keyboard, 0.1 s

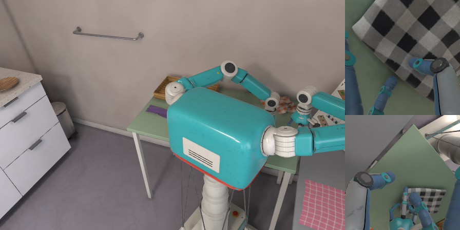R 525 908 939, -1 100 0, -91 0 41, 32, tips 0 -23 123, 96 0 108, 0 22 123, -96 0 108. L 446 1072 1136, -6 100 -3, -96 -7 -26, 28, tips 0 21 123, 92 0 112, 0 -20 123, -96 0 108. Base. Camera 1095, -6 62 78, 100 9 0

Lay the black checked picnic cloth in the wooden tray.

R> x1 L> index 1 0 -1
